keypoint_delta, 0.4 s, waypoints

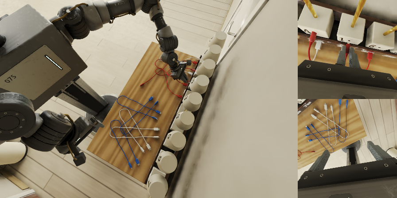R -252 518 38, 0 100 0, -67 0 -74, 110. L 208 791 420, 58 77 -28, -44 0 -90, 11. Camera 1728, -4 94 34, 100 4 0

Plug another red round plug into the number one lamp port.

R500500500500499500500499501 L509500496504499509495499489
